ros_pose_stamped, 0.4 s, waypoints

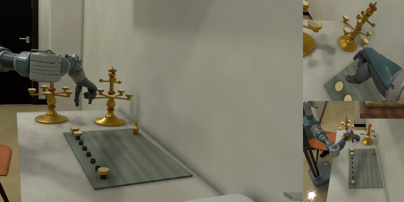R 462 -305 151, 1 10 -100, 100 -5 1, 41, tips 15 8 124, 15 85 126, 6 43 74, -10 40 66, -21 39 59. Base. Camera -601 -1403 495, 81 55 -20, 57 -82 7
pose: {position: {x: 0.4624, y: -0.3054, z: 0.1513}, orientation: {x: -0.722, y: -0.690, z: -0.038, w: 0.030}}
gripper: {position: 0.0413}
thumb: {thumb_x: 0.0151, thumb_y: 0.0081, thumb_z: 0.1242}
index: {index_x: 0.0152, index_y: 0.0852, index_z: 0.1257}
middle: {middle_x: 0.0063, middle_y: 0.0435, middle_z: 0.0740}
ring: {ring_x: -0.0098, ring_y: 0.0401, ring_z: 0.0660}
little: {little_x: -0.0212, little_y: 0.0390, little_z: 0.0595}
base: {forward: 0.0000, left: 0.0000, turn_left: 0.000}

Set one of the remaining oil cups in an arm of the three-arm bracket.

pose: {position: {x: 0.3999, y: -0.3140, z: 0.0761}, orientation: {x: -0.662, y: -0.750, z: -0.001, w: -0.001}}
gripper: {position: 0.0414}
thumb: {thumb_x: 0.0150, thumb_y: 0.0096, thumb_z: 0.1242}
index: {index_x: 0.0152, index_y: 0.0854, index_z: 0.1257}
middle: {middle_x: 0.0063, middle_y: 0.0435, middle_z: 0.0742}
ring: {ring_x: -0.0098, ring_y: 0.0402, ring_z: 0.0662}
little: {little_x: -0.0209, little_y: 0.0389, little_z: 0.0595}
base: {forward: 0.0000, left: 0.0001, turn_left: 0.000}
